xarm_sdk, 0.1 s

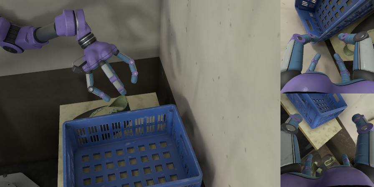R 692 -229 470, 47 71 -52, 80 -60 -9, 195, tips 0 -110 179, 109 0 179, 0 109 179, -109 0 179. L 684 345 490, 65 -15 -75, -61 -68 -39, 92, tips 0 61 179, 51 0 179, 0 -51 179, -51 0 179. Camera 1040 -306 1203, -28 65 -71, 93 38 -2
right.set_servo_cartesian([691.9, -229.1, 470.2, -169.9, -58.3, 44.5])
right.set_gripper_position(850)
right.move_thumb(0.0, -109.6, 178.9)
right.move_index(109.4, 0.0, 179.0)
right.move_middle(0.0, 109.4, 179.0)
right.move_ring(-109.4, 0.0, 179.0)
left.set_servo_cartesian([684.2, 345.5, 490.2, -152.1, -32.5, -57.7])
left.set_gripper_position(400)
left.move_thumb(0.0, 60.8, 179.3)
left.move_index(50.8, 0.0, 179.2)
left.move_middle(0.0, -50.7, 179.2)
left.move_ring(-50.8, 0.0, 179.2)

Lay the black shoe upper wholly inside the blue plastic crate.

right.set_servo_cartesian([692.0, -229.1, 470.2, -169.9, -58.3, 44.6])
left.set_servo_cartesian([665.6, 369.3, 465.2, -151.8, -23.0, -58.4])
left.set_gripper_position(321)
left.move_thumb(0.0, 47.8, 179.3)
left.move_index(44.8, 0.0, 179.2)
left.move_middle(0.0, -44.7, 179.2)
left.move_ring(-44.8, 0.0, 179.2)
